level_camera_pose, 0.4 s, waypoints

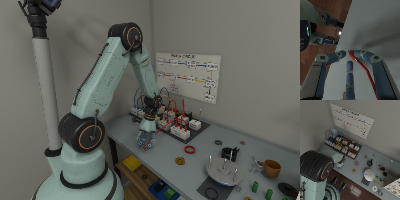R -63 552 717, -25 95 -18, 78 31 55, 24, tips 0 -20 147, 17 10 147, -17 10 146. Base. Camera 590, -2 38 93, 100 5 0
R484638429475595482578531555024t500500500i500500500m500500500 B500500500

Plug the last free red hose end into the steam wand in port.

R486639430475595482578531555024t500499500i500500499m499501500
